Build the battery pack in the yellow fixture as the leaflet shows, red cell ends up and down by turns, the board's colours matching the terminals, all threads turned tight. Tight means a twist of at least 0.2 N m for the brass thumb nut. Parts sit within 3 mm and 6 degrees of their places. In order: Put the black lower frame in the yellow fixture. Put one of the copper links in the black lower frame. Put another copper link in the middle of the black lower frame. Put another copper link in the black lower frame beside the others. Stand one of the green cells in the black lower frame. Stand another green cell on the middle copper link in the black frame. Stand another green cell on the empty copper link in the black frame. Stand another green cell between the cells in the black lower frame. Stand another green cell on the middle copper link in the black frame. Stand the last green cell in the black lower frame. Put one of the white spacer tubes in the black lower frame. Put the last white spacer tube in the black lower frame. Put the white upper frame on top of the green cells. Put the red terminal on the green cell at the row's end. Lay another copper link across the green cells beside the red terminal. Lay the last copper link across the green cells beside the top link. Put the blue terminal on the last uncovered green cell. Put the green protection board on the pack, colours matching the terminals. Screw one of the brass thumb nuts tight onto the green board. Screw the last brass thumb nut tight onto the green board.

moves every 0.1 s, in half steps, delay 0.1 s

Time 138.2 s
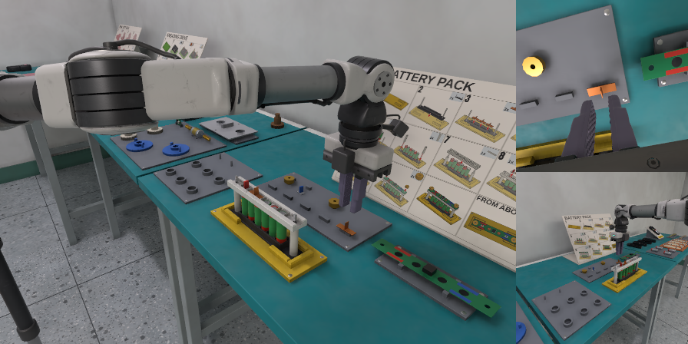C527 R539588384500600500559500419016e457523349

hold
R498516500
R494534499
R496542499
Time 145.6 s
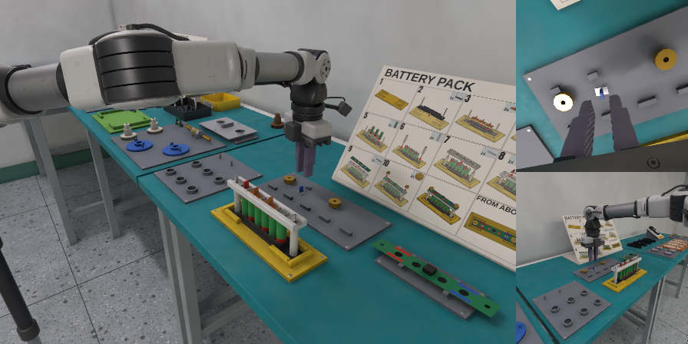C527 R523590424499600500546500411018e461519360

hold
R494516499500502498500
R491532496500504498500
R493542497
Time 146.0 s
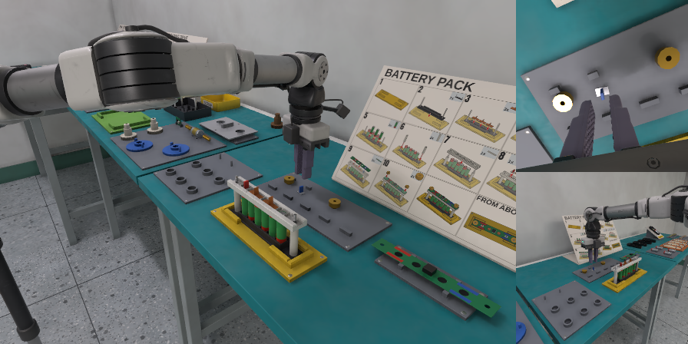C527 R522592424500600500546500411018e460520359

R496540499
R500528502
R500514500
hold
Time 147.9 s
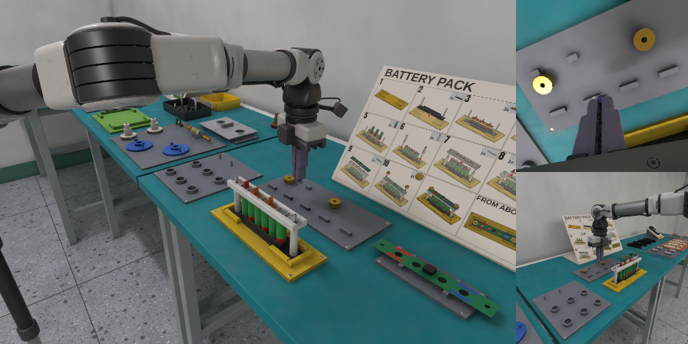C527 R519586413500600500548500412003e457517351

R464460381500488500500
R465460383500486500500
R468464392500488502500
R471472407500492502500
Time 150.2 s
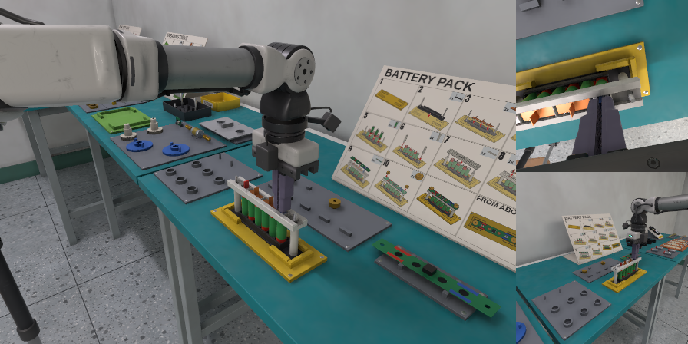C527 R507581375499600500559500419003e434512323

hold
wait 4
R500500500500500500510
R500500500500500498509
hold
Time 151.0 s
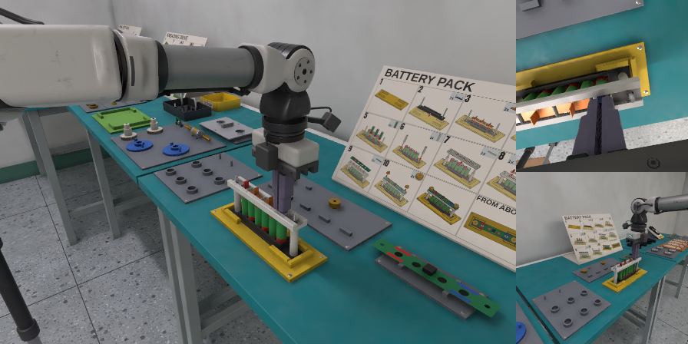C527 R507581375499600500559500419006e434512323

hold
hold
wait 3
R502482500
R509464498
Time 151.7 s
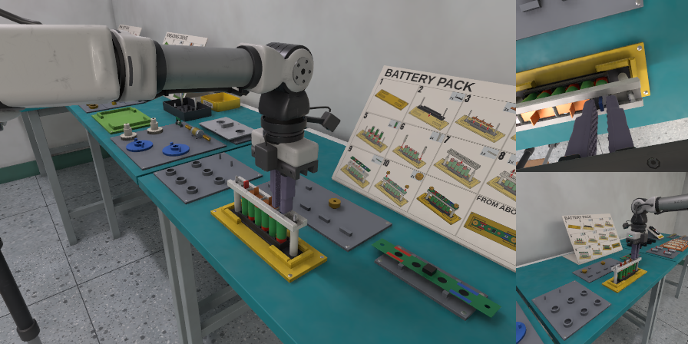C527 R507581375500600500559500419012e434512323

R530456494
R549460487
R554470486
R543480488
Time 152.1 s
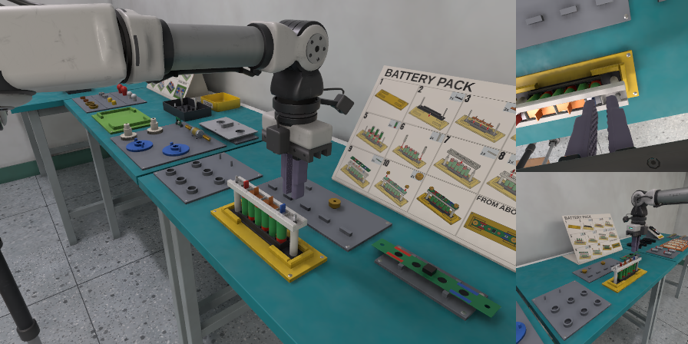C527 R513573373500600500559500419012e436510326

R526488493
R513494496
hold
R502500500
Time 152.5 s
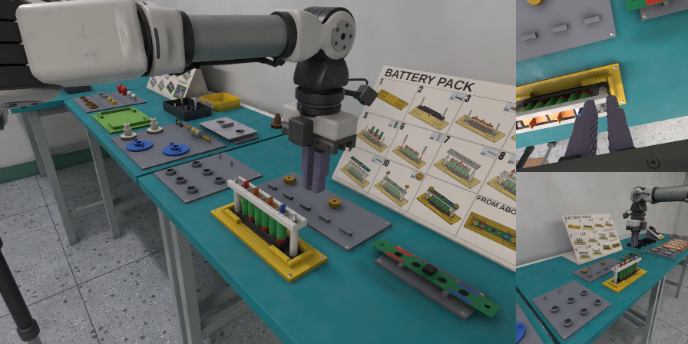C527 R520570371500600500559500419012e440510329

hold
hold
B500499501
B504495509
B511487524
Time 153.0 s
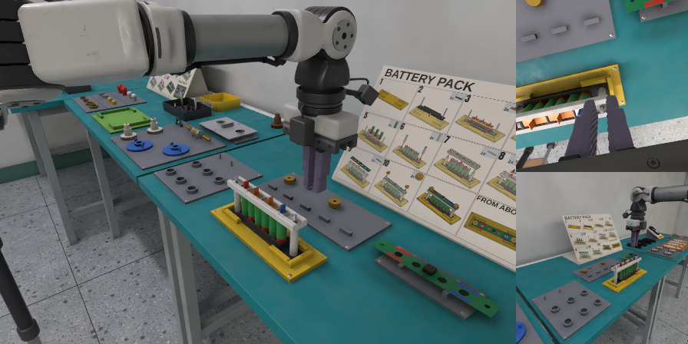C527 R520570372500600500559500419012e440510329

B519478540
B525471552
B528467559
B528467559
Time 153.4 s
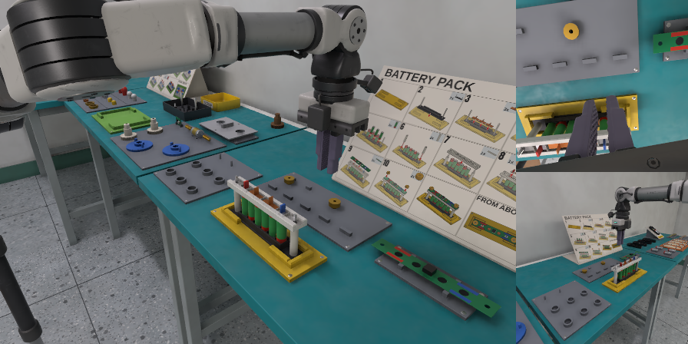C527 R530570391500600500569500428012e453510337

B525471553
B520477542
B513486527
B505495511
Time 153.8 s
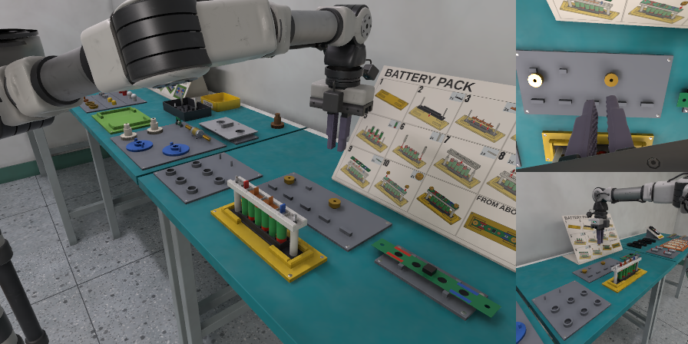C527 R538570415500600500579500439012e471510351

hold
hold
hold
hold
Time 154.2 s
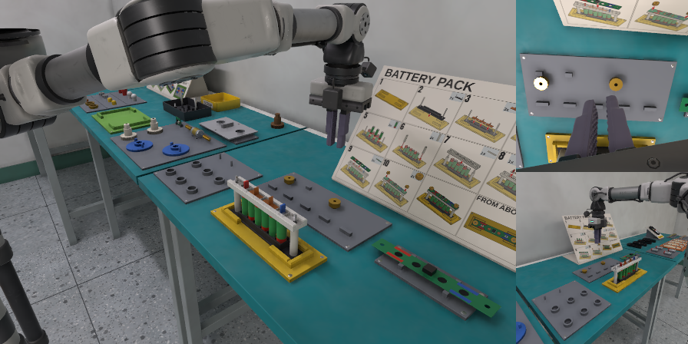C527 R538570416500600500579500439012e473510353

hold
R501500498500500500520
R507500486
R515504467500502500500
R527512440500506500500
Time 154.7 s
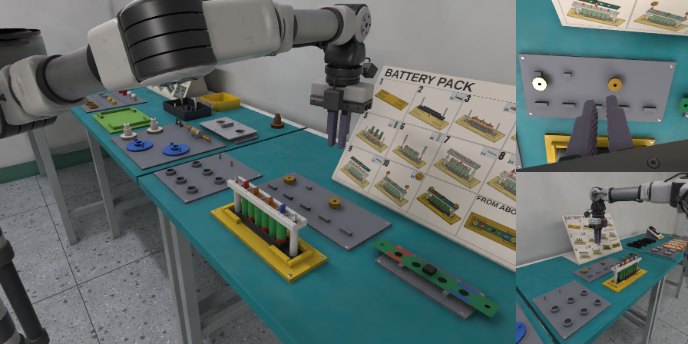C527 R539570415500600500579500439012e473510353

R539522416500510500500
R546528402500514500500
R548530394500516500500
R550530391500518500500
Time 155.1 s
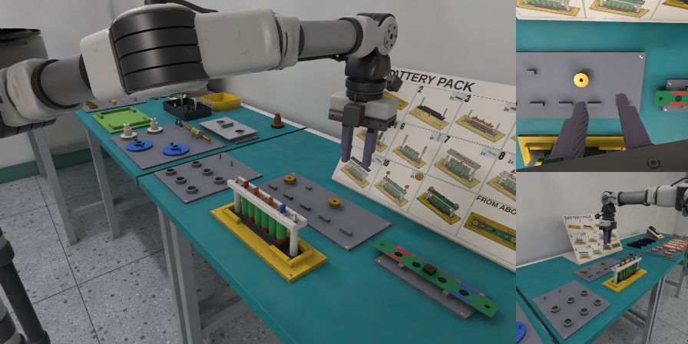C527 R546574398500600500575500434032e471513348

R551532393500518500500
R551532393498516499500
R548530394498516499500
R544526406501514498500
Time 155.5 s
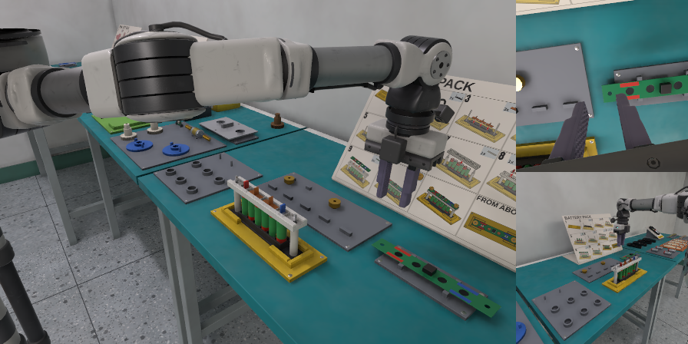C527 R557581375499600500566501425032e472519346

R538526418501510498500
R530522439498506499500
R521520459
R512514481
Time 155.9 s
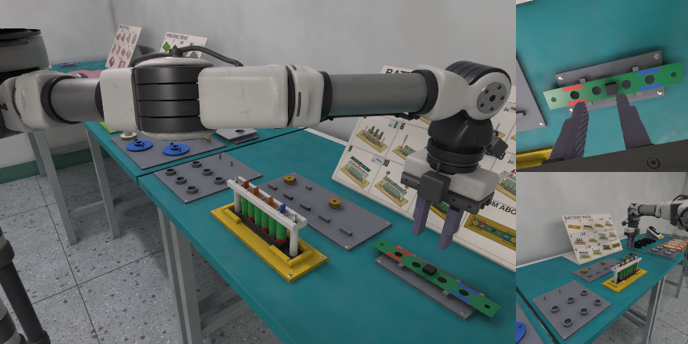C527 R565587356500600500559501419032e475526349

R503510495
hold
hold
R502500501
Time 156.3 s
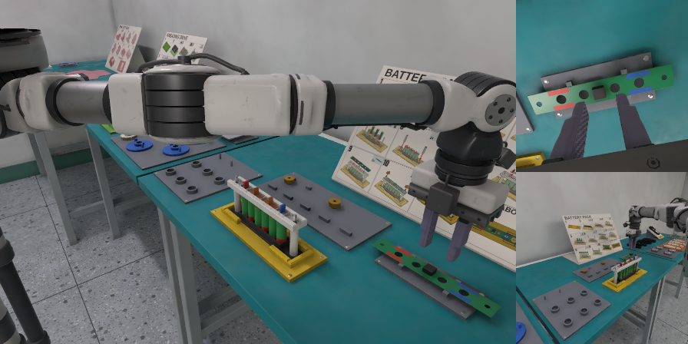C527 R566589354500600500559500419032e476527351

hold
hold
hold
R495518502
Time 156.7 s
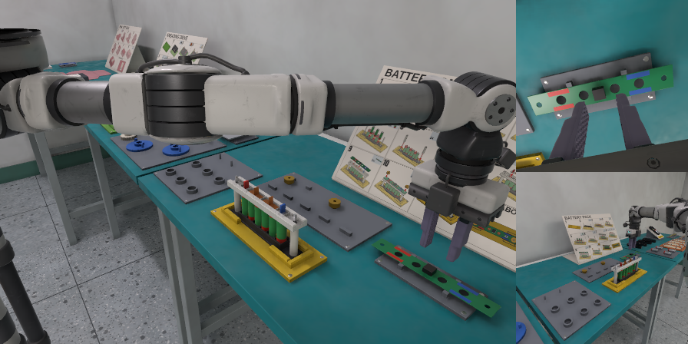C527 R566589354500600500559500419032e476527351

R492536503
R495544502
R497542501
R499530502
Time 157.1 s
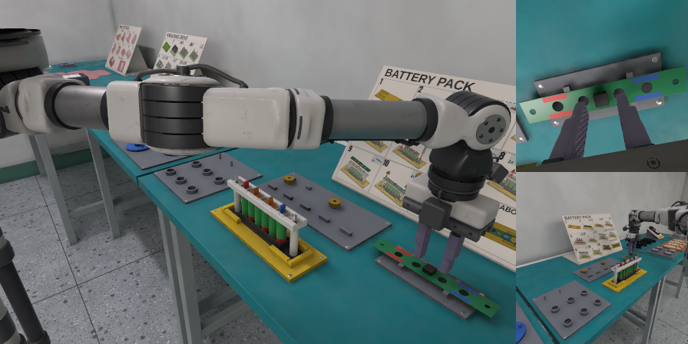C527 R565596354500600500559500419032e475530349

R500516500
hold
hold
R500500500500502500479
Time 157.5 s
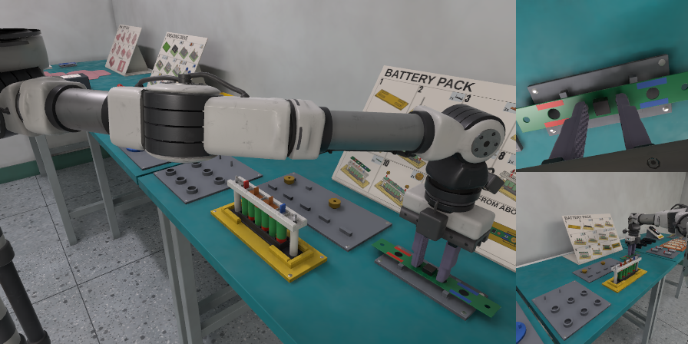C527 R565599354500600500559500419032e475532349

hold
hold
hold
hold
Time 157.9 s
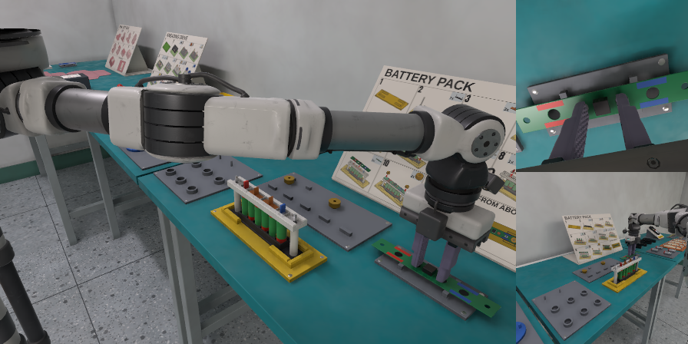C527 R565599354500600500559500419027e475532349

hold
hold
hold
R500500500500500500494
R500500500500500500504
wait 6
R495484502
R483468507
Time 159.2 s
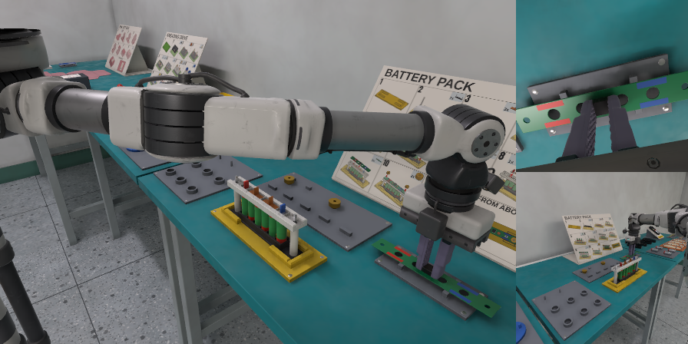C527 R565599355500600500559500419015e475532349

R456462520
R426466534
R407466544
R398464549
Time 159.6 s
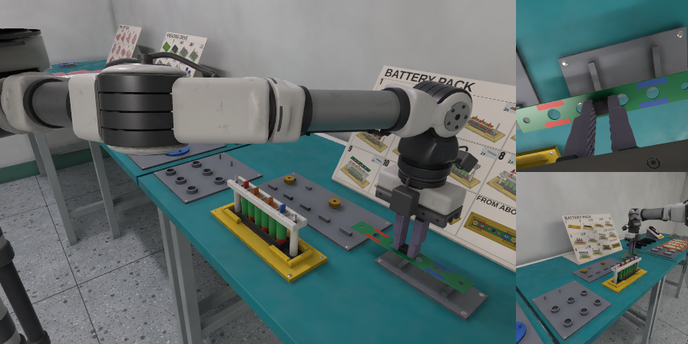C527 R554592360501600499559499419015e468525339

R395464549501500503500
R395464549
R396464548
R396462548501500503500
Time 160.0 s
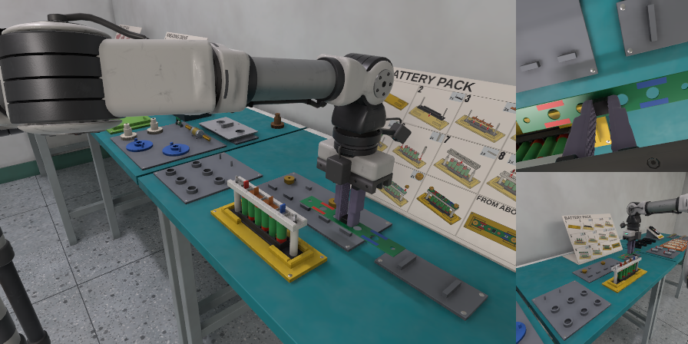C527 R531584371501600500559499419015e455515327

R395464549
R398466549e459478479
R410468543e468500479
R423476535499500502500e476500485
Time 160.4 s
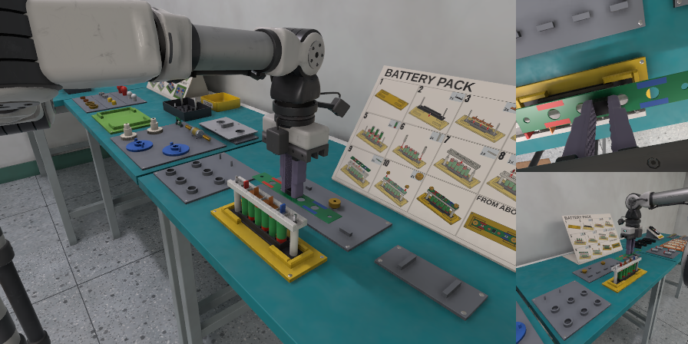C527 R510576381500600500559500419015e444508321

R447498524
R469516516
R486518509
R496512503
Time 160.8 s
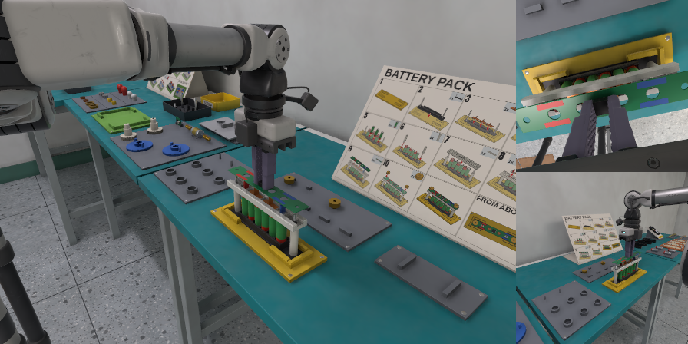C527 R499576386499600499559500419015e440508318

hold
R500502500
hold
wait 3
R499504502
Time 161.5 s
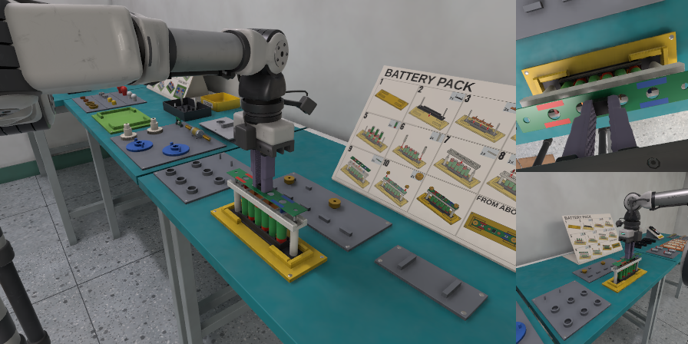C527 R499577386499600499559500419015e441508318

R501508503
R501510503
R500510500
R498510499
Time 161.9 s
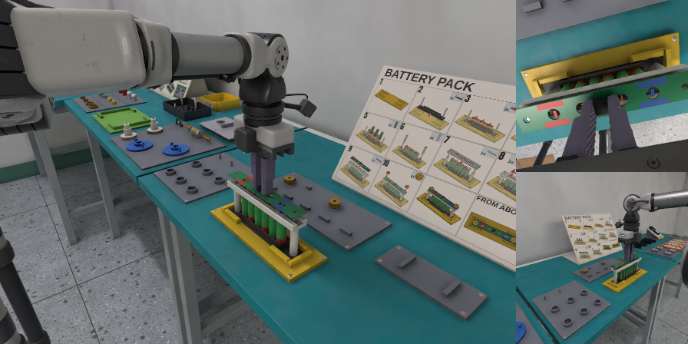C527 R499579386499600500559500419015e441509318

R501510498
R501510498
R500512500
R499512502502500501500
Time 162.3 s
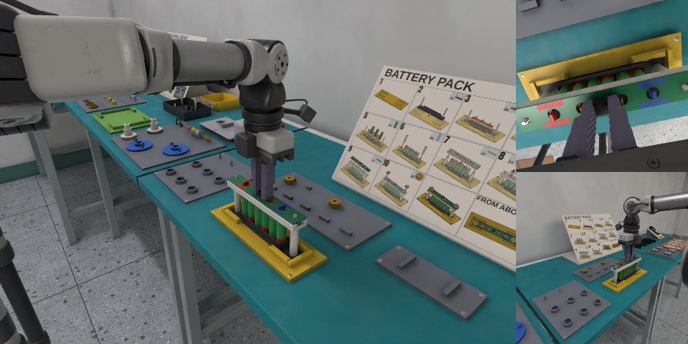C527 R499581386499600499559500419015e441510318

R500508500
R500500500500500500500
hold
hold
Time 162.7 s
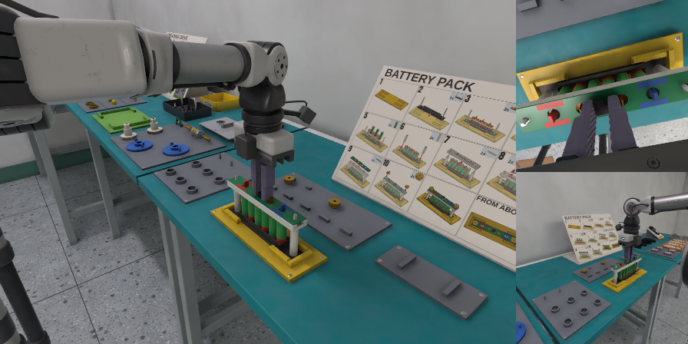C527 R499581386500600500559500419015e441511318

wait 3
R498500499500500500510
R498500499499500502504
hold
hold
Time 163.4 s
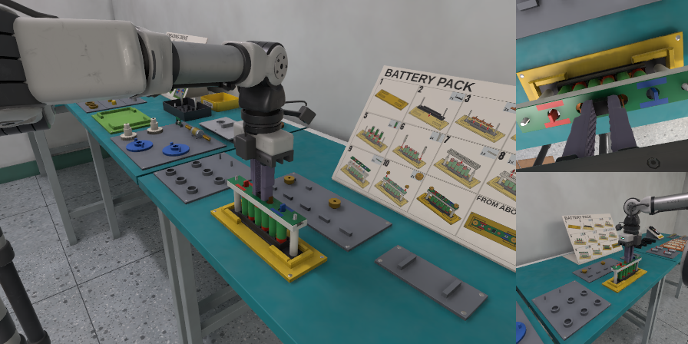C527 R499581386499600500559500419015e441510318

hold
hold
hold
hold
R501480503
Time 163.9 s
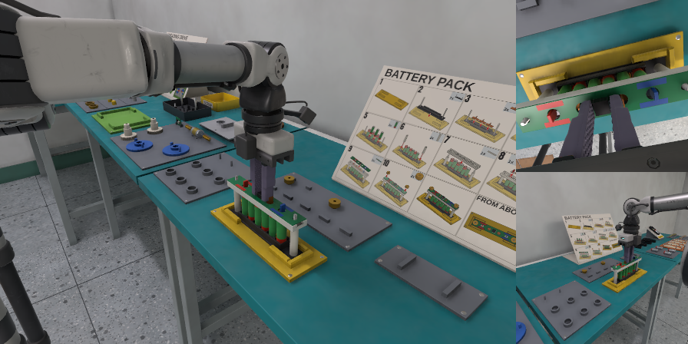C527 R499581386499600499559500419019e442510318

R503462508500496500523
R513468536500480500500
R523488568502460501500
R527508579502446501500
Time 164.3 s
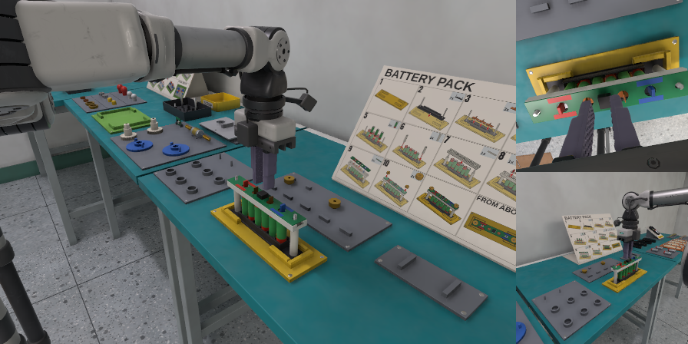C527 R500576389499600499563500423019e444508320

R525516574501438498500
R524518567501434498500
R523518564500432500500
R521518563500432500500
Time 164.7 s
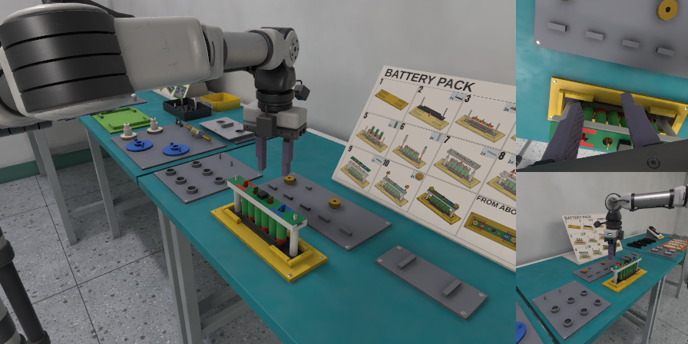C527 R506578406499600500591501458042e457513330

R520518562501432498500
R521518563503434499500
R523518564503436499500
R523520564501440498500
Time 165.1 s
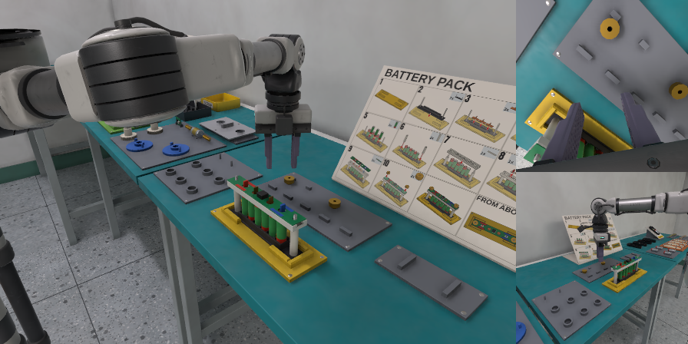C527 R511582419499600500600501508042e468518340

R521518563501448498500
R517518554500462500500
R513520540500476500500
R509516522501488498500
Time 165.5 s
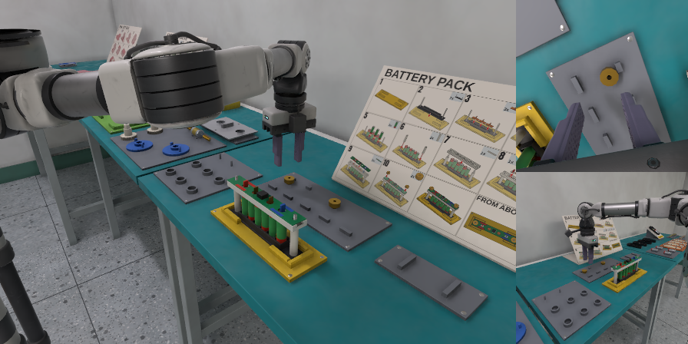C527 R515587433499600500589501545042e475522352

R503510506
hold
hold
hold
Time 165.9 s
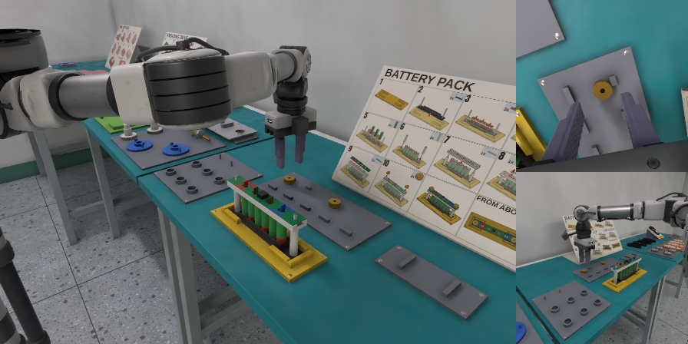C527 R516589435500600500587500550042e477524354

R501518503
R501536503
R500546500
R501544498
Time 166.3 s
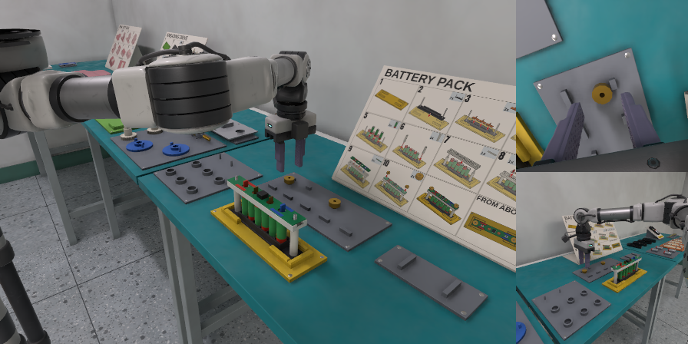C527 R516593436500600500587500550042e477525354

R500530500
R500514500
R500504500
R500502500
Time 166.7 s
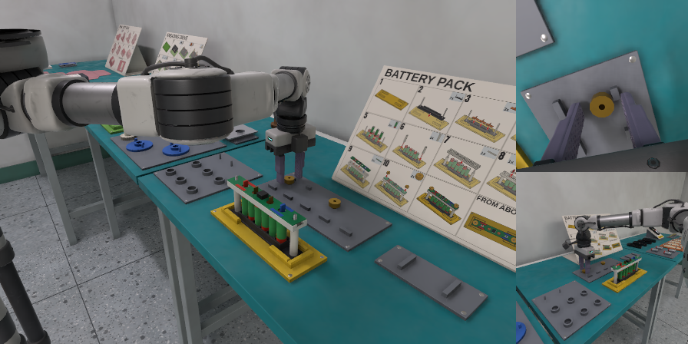C527 R516600436500600500587500550042e478529354

R500500500500498500477
R500500500
hold
hold
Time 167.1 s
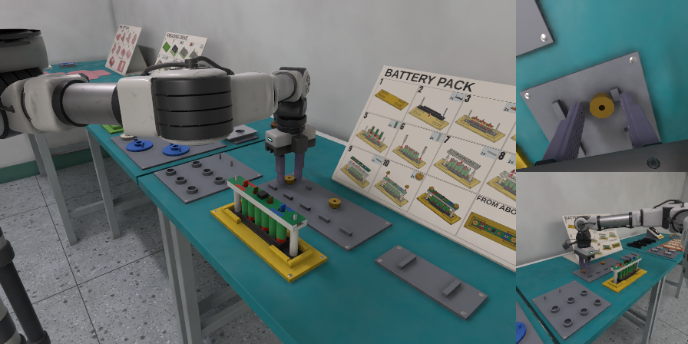C527 R516600436500600500586500551034e478529354

hold
hold
R500500500500500500493
R500500500500500500504
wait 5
R498480499
R496458495500498500500
